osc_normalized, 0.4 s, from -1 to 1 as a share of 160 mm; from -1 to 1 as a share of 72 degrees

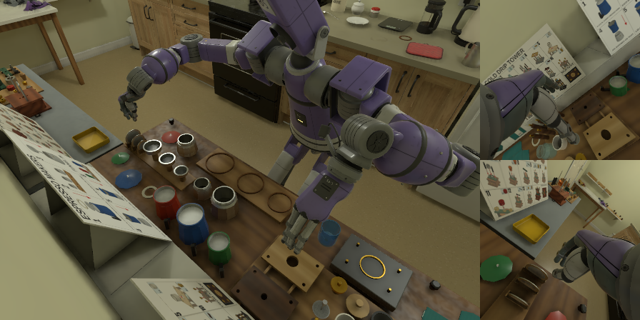R 478 -514 135, 0 0 -100, 20 -98 0, 13, tips 15 33 124, 23 61 125, 6 61 125, -10 40 66. L 457 341 305, 0 0 -100, -100 0 0, 96, tips 15 12 123, 21 -106 124, 4 -106 125, -13 -107 122. Base. Camera 793 507 832, -48 -54 -70, -75 66 0

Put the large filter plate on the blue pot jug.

[0.000, 0.000, 0.000, 0.000, 0.000, 0.000, 0.72, 0.000, 0.000, 0.000, 0.000, 0.000, 0.000, 0.000, 0.000, 0.000, 0.000, 0.000, 0.000, 0.000, 0.000, 0.000, 0.000, 0.000, 0.000, -1.00, 0.000, 0.000, 0.000, 0.000, 0.000, 0.000, 0.000, 0.000, 0.000, 0.000, 0.000, 0.000, 0.307, 0.220, -0.054]
